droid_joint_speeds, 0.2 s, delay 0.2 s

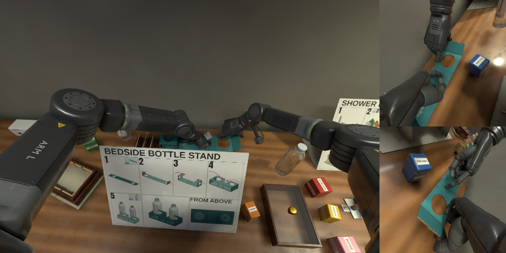R joints 65 34 -94 58 107 -43 -81, 555 -210 5, 23 -17 -96, 5 99 -16, 28, tips 17 16 107, 17 75 106, 6 43 74, -10 40 67, -22 39 60. L joints 80 6 -122 69 86 -30 36, 473 -57 23, -28 -1 -96, -77 60 22, 0, tips 33 -78 95, 29 -112 120, 5 -40 64, -10 -38 59, -22 -37 55. Torso joints 384. Base. Camera 69 -4 672, 64 -1 -76, -2 -100 0

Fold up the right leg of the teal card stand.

[0.09, -0.17, -0.14, 0.00, -0.09, 0.02, 0.26, 0.69, 0.000, 0.000, 0.000, 0.000, 0.008, -0.002, 0.000, 0.000, 0.000, 0.000, 0.000, 0.000, 0.000, 0.000, 0.000, 0.00, 0.00, 0.00, 0.00, 0.00, 0.00, 0.00, 1.00, 0.000, 0.000, 0.000, 0.000, 0.000, 0.000, 0.000, 0.000, 0.000, 0.000, 0.000, 0.000, 0.000, 0.000, 0.000, -0.001, 0.000, 0.000, 0.00]
